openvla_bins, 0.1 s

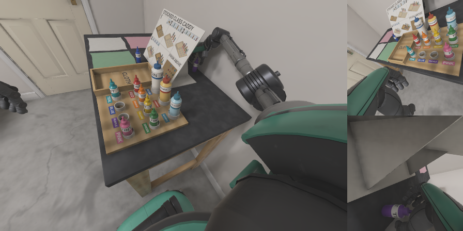R 145 -346 739, 13 31 94, -83 -49 27, 46, tips 15 16 124, 21 77 126, 4 77 125, -13 78 122, -27 80 109. L -348 5 234, -12 64 76, -19 74 -65, 42, tips 15 -18 125, 22 -75 126, 4 -75 125, -12 -75 122, -28 -78 109. Base. Head -35 40. Camera 394, 12 -64 -76

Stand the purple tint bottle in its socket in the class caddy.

128 130 129 128 128 128 122 128 128 128 128 128 128 128 128 128 128 128 128 128 128 128 128 128 128 128 128 128 111 128 128 128 128 128 128 128 128 128 128 128 128 128 128 128 128 128 128 128 128
